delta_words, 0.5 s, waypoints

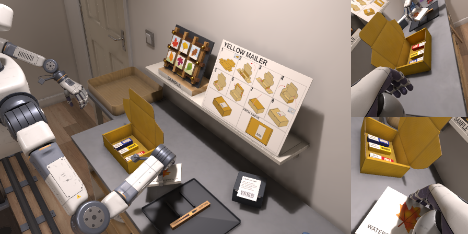R -61 967 962, 0 100 3, 3 -3 100, 96, tips 15 -15 122, 21 102 125, 3 101 126, -13 102 122, -28 98 106. L -504 911 1388, 9 100 -3, -91 9 41, 50, tips 15 -14 124, 21 -79 126, 4 -79 125, -12 -80 122, -27 -82 109. Base. Camera 1899, 0 58 81, 100 1 0

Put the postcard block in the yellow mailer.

R left 52 up 3 away 54 cw 36 close 9t499526505i500490502m501493500r501496501l500500500 L right 0 open 1t500500500i500500500m500499501r500500500l500500500 B500500500
